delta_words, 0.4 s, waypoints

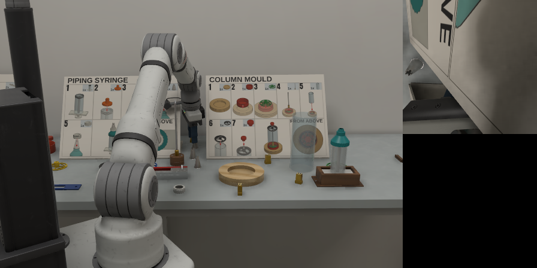R -37 501 1547, 3 98 21, -27 -19 94, 33. Base. Camera 1405, 0 30 95, 100 1 0

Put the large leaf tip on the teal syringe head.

R right 4 down 7 away 1 ccw 5 tipright 3 B500500500
